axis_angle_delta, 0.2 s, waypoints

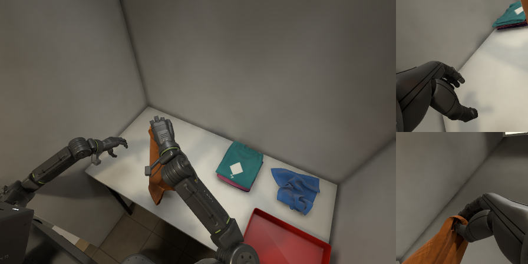R 533 21 520, 52 63 -58, 37 44 82, 0, tips 15 38 102, 19 50 106, 4 48 106, -11 42 102, -23 44 92. L 511 279 213, 20 -6 -98, -94 25 -21, 52, tips 12 -7 105, 18 -72 105, 3 -72 105, -11 -72 102, -23 -71 93. Base. Camera 202 -333 1069, 54 31 -78, 48 -88 -1

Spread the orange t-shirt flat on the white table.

right position: -0.4 0.0 0.2; rotation: -0.87 0.44 0.22 0.4; gripper: 0.1; thumb: 0.1 1.3 -0.6; index: -0.2 -1.3 -0.5; middle: 0.0 -0.7 -0.3; ring: 0.0 0.0 0.0
left position: -0.3 0.1 0.2; rotation: 0.02 -0.41 -0.91 0.7; gripper: 5.2; thumb: 0.0 0.1 0.0; index: 0.0 0.0 0.0; middle: 0.0 -0.1 0.0; ring: 0.0 -0.1 0.0; little: -0.1 -0.3 -0.1
base: -0.1 0.0 0.0
